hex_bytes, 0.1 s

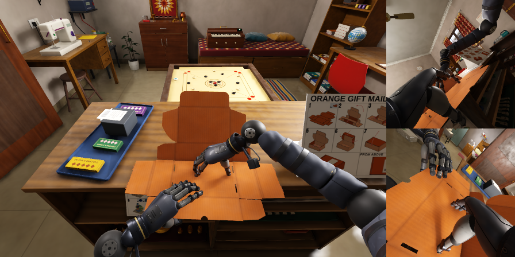R 71 540 390, -3 100 2, -100 -3 0, 96, tips 14 -12 123, 22 106 124, 2 107 126, -13 107 122, -28 104 102. L -13 527 259, 62 63 47, -50 78 -38, 96, tips 17 15 122, 21 -106 124, 4 -106 125, -12 -107 122, -28 -104 102. Base. Head 0 40. Camera 555, 0 64 77, 100 0 0

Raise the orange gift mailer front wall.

8008008008008008000008008008008008008008008008008008008008008008007FA7C57D27FB82081911C800800800800800800800800800800800800800800800800800800800800
